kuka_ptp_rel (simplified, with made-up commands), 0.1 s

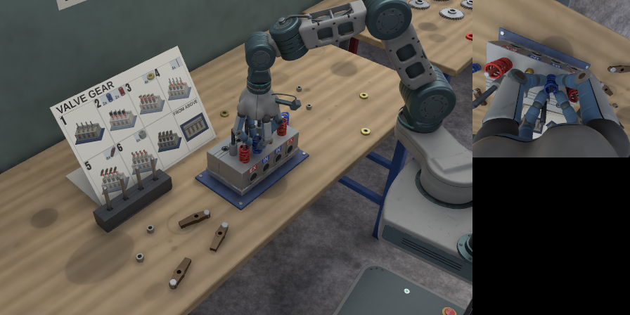R joints 37 -74 26 90 0 64 -21, 528 153 145, 0 0 -100, 52 85 0, 31, tips 0 -25 156, 25 0 157, 0 25 157, -24 0 158. Torso joints 587. Base. Camera -34 1019 996, 44 -60 -67, -81 -58 -1

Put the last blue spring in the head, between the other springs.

PTP_REL {A1 -0.17, A2 0.17, A3 -0.38, A4 -0.24, A5 0.01, A6 0.62, A7 -0.01}
GRIP(30.6)
